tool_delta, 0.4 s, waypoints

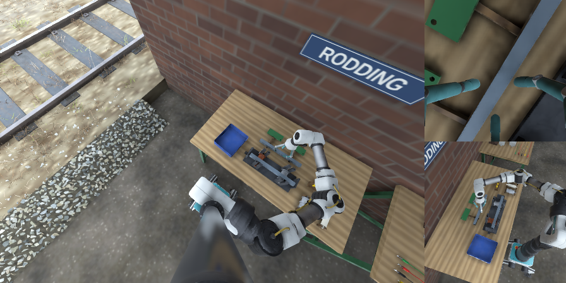R 534 1064 332, 0 100 0, -61 0 -79, 62, tips 0 -33 199, 33 19 199, -36 21 200. Base. Camera 1119, -1 93 36, 100 1 0

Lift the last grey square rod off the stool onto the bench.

R501553445500500500491t500500500i495497500m506497500 B500500500
